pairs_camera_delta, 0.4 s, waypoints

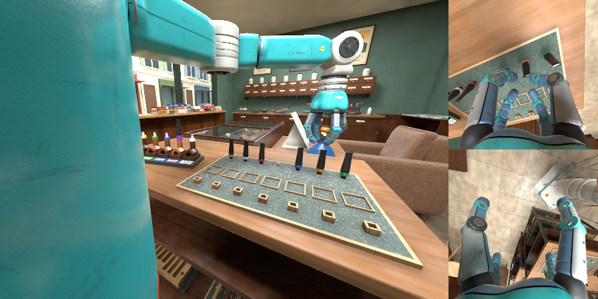R 382 -1 -218, 0 96 29, -53 -25 81, 126, tips 0 -73 123, 72 0 123, 0 72 123, -72 0 123. L 276 -29 420, 0 96 28, 100 2 -9, 29, tips 0 21 123, 21 0 123, 0 -21 123, -21 0 123. Base. Head 58 16. Camera 1065, 0 -96 -28

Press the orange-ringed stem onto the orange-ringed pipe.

R: position x=-1 y=+0 z=+0 rotation rx=-0.2 ry=+0.1 rz=-0.2 | L: position x=+7 y=+5 z=-1 rotation rx=+0.1 ry=+0.1 rz=-0.3 grip=-1 thumb thumb_x=+0 thumb_y=-1 thumb_z=+0 index index_x=+0 index_y=+0 index_z=+0 middle middle_x=+0 middle_y=+0 middle_z=+0 ring ring_x=+0 ring_y=+0 ring_z=+0 | base forward=+0 left=+0 turn_left=-0.1
